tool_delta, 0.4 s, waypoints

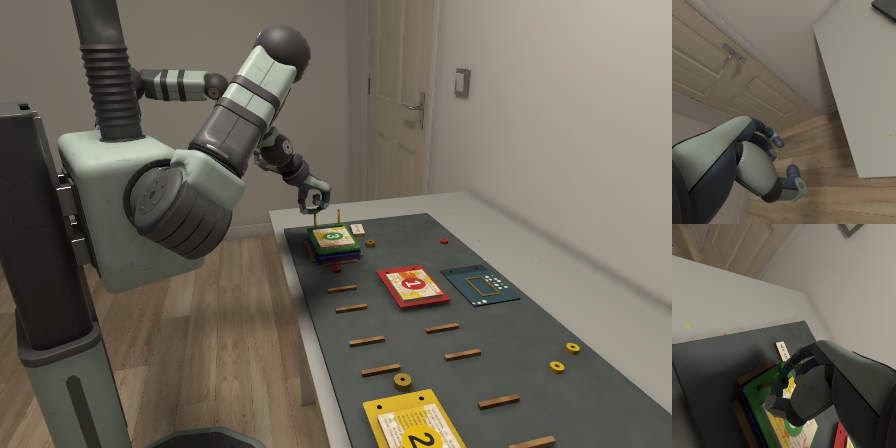R -58 383 973, 0 100 0, 83 0 55, 7, tips 15 25 90, 16 51 91, 5 38 53, -8 37 47. L -212 334 1263, 0 100 0, -69 0 -72, 17, tips 14 -19 90, 14 -60 91, 6 -36 63, -8 -34 56. Base. Camera 469, -1 39 92, 100 2 0

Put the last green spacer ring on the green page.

R500501529500500500493t500506498i501493496m500500500r500500500 L500500500500500500501t500500500i500500500m500500500r500500500 B500500500
